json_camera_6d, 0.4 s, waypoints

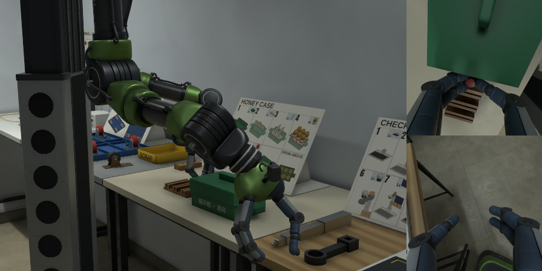R 120 191 871, 20 93 -30, -92 8 -37, 53, tips 0 -36 146, 12 35 147, -12 34 147. L -7 132 1608, 9 97 24, -68 23 -69, 11, tips 0 11 142, 12 -18 146, -12 -18 146. Base. Camera 507, 0 -98 -19
{"right": {"position": [0.120, 0.191, 0.871], "rotation": [0.324, -0.356, -0.877, -0.925, 0.078, -0.373], "gripper": 0.053, "thumb": [0.000, -0.036, 0.146], "index": [0.012, 0.035, 0.147], "middle": [-0.012, 0.034, 0.147]}, "left": {"position": [-0.007, 0.132, 1.608], "rotation": [0.726, 0.097, -0.681, -0.682, 0.234, -0.693], "gripper": 0.011, "thumb": [0.000, 0.011, 0.142], "index": [0.012, -0.018, 0.146], "middle": [-0.012, -0.018, 0.146]}, "base": [0.000, 0.000, 0.000]}

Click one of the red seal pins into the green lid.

{"right": {"position": [0.120, 0.191, 0.871], "rotation": [0.324, -0.357, -0.876, -0.925, 0.077, -0.373], "gripper": 0.053, "thumb": [0.000, -0.036, 0.146], "index": [0.012, 0.035, 0.147], "middle": [-0.012, 0.035, 0.147]}, "left": {"position": [-0.002, 0.109, 1.602], "rotation": [0.726, 0.097, -0.681, -0.682, 0.234, -0.693], "gripper": 0.014, "thumb": [0.000, 0.013, 0.142], "index": [0.012, -0.017, 0.146], "middle": [-0.012, -0.017, 0.146]}, "base": [0.000, 0.000, 0.000]}
